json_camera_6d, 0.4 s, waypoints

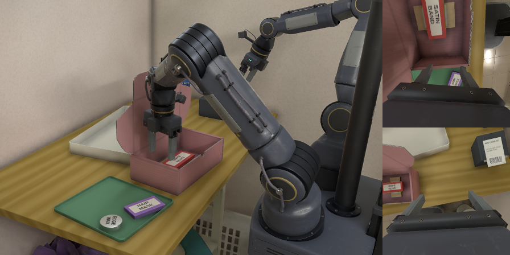R 186 -166 1548, -38 75 54, 52 -30 80, 110. L -87 71 1257, -4 92 38, 75 28 -59, 69. Base. Camera 1504, 4 -93 -38
{"right": {"position": [0.186, -0.166, 1.548], "rotation": [-0.763, -0.585, 0.275, 0.521, -0.304, 0.797], "gripper": 0.110}, "left": {"position": [-0.087, 0.071, 1.257], "rotation": [0.655, -0.263, 0.708, 0.754, 0.279, -0.594], "gripper": 0.069}, "base": [0.000, 0.000, 0.000]}

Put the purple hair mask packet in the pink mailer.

{"right": {"position": [0.186, -0.166, 1.548], "rotation": [-0.763, -0.585, 0.275, 0.522, -0.306, 0.796], "gripper": 0.110}, "left": {"position": [-0.132, 0.165, 1.156], "rotation": [0.783, -0.207, 0.587, 0.621, 0.320, -0.716], "gripper": 0.069}, "base": [0.000, 0.000, 0.000]}
